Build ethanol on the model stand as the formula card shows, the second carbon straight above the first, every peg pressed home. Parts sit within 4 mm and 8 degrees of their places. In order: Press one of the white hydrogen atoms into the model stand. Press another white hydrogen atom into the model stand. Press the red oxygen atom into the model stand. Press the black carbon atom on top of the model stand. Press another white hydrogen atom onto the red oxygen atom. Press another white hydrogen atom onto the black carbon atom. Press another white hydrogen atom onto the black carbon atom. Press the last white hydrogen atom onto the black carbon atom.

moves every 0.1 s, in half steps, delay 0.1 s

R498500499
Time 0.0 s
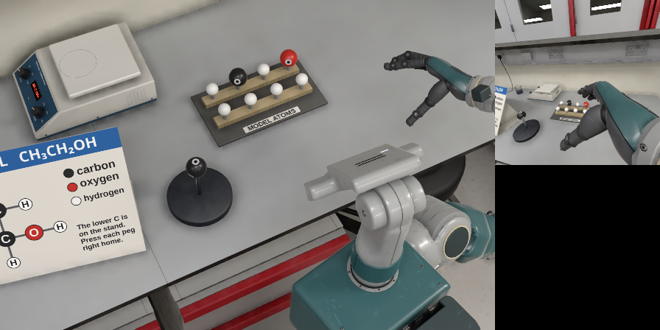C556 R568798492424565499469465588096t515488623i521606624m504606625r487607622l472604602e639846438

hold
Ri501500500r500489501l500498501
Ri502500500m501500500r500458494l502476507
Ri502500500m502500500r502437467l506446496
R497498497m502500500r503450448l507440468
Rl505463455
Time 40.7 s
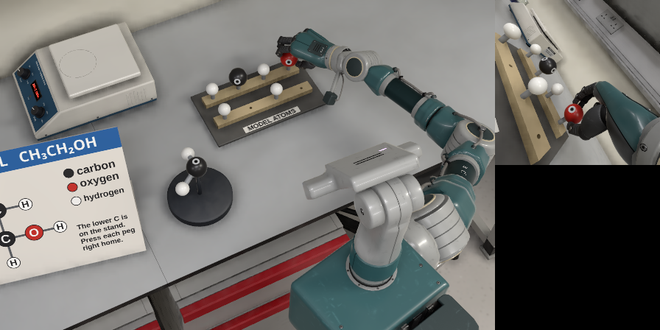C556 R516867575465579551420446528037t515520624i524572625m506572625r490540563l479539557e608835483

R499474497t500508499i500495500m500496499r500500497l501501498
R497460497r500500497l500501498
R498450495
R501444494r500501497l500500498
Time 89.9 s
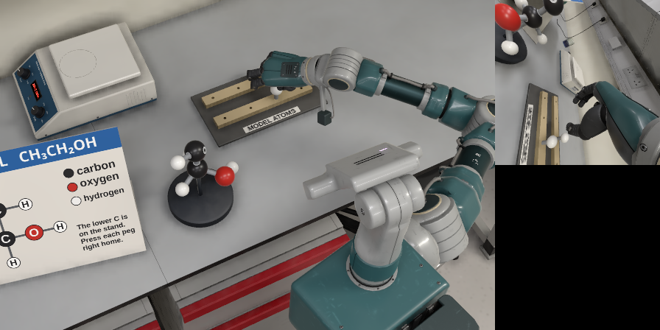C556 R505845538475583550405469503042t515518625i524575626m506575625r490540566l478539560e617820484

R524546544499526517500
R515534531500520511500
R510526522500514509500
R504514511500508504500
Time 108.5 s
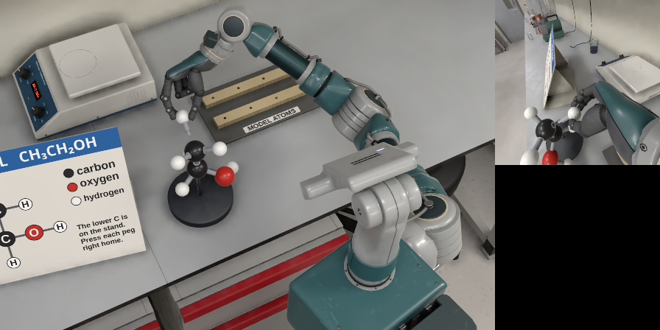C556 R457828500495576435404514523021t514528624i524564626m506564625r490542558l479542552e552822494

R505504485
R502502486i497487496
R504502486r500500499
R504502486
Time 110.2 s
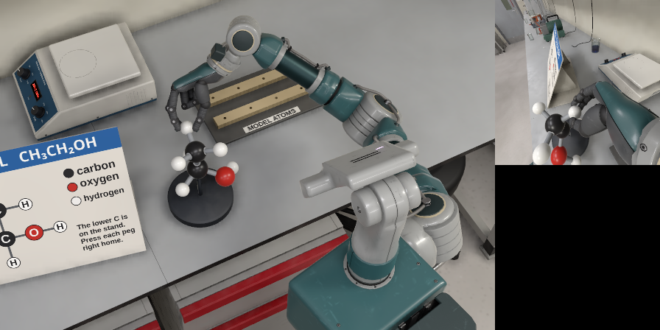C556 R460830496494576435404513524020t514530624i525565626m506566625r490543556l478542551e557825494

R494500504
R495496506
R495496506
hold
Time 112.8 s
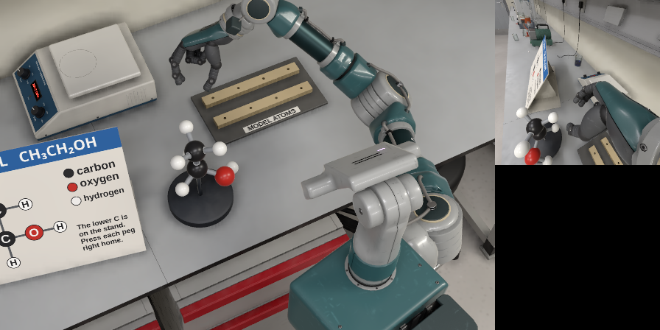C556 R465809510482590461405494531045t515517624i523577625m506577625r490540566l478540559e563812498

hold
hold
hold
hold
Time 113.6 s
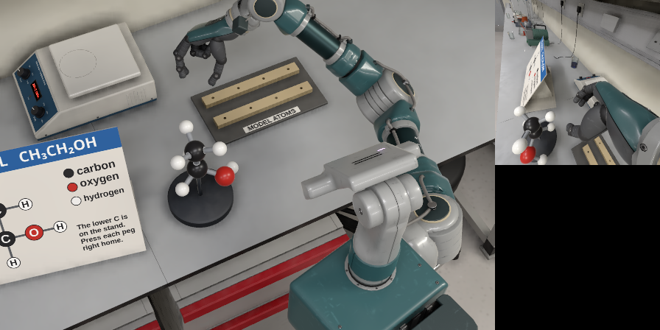C556 R466808511482591463405494532045t515517624i523577625m506577625r490540566l478540559e563812498

hold
hold
hold
hold
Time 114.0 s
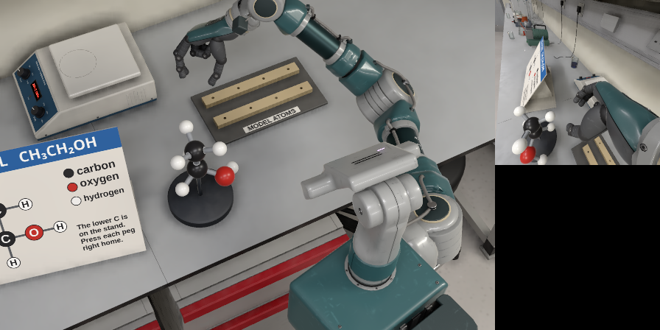C556 R466808511482591463405494532045t515517624i523577625m506577625r490540566l478540559e563812498

done
